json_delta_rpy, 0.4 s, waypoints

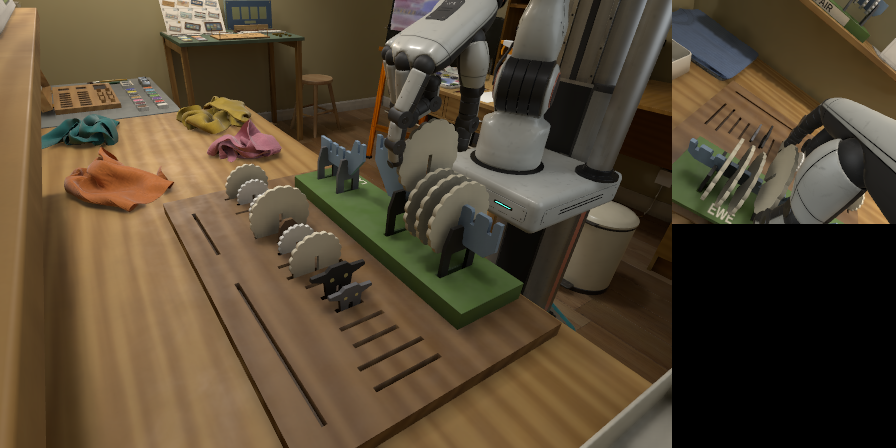R 518 192 207, 0 3 -100, 100 1 0, 68, tips 22 5 177, 21 126 178, 9 64 89, -15 61 79, -31 59 72. Camera 912 583 405, -45 -72 -52, -86 52 3

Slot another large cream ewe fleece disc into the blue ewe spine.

{"arm": {"position": {"x": -0.1, "y": -0.1, "z": -46.1}, "grip": 0.39, "thumb": {"thumb_x": 0.9, "thumb_y": 19.2, "thumb_z": 0.2}, "index": {"index_x": 1.1, "index_y": -19.3, "index_z": 0.1}, "middle": {"middle_x": 0.0, "middle_y": -0.4, "middle_z": 0.2}, "ring": {"ring_x": -0.4, "ring_y": 0.5, "ring_z": -0.4}, "little": {"little_x": 0.8, "little_y": -0.3, "little_z": 0.4}}}
